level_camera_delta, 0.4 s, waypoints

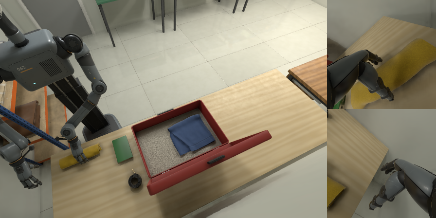R -811 1029 184, 0 100 0, 41 0 -91, 96, tips 16 -11 122, 29 104 124, 6 105 125, -18 104 121. L -632 1137 339, -1 100 0, -41 0 91, 96, tips 17 11 122, 29 -104 124, 6 -106 124, -18 -106 121. Base. Camera 1172, -3 85 53, 100 4 0

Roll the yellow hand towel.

R500500500499500500500t500500500i500500500m500500500r500499500 L485506500501500499500t500502499i500498499m500499500r500499500 B500500500
